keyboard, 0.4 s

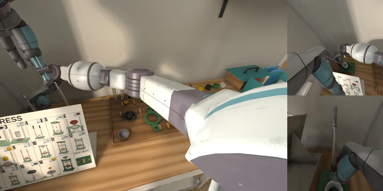R -549 540 447, 2 88 -48, -100 1 -3, 21, tips 21 29 153, 22 87 155, 9 54 93. L -301 184 320, 1 100 0, 78 0 -62, 119, tips 22 14 152, 30 -130 154, 6 -130 154. Base. Head -52 42. Camera 637, 0 66 75, 100 0 0

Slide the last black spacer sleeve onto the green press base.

R> d5 r37 w30 e1 x1 L> d37 f28 s29
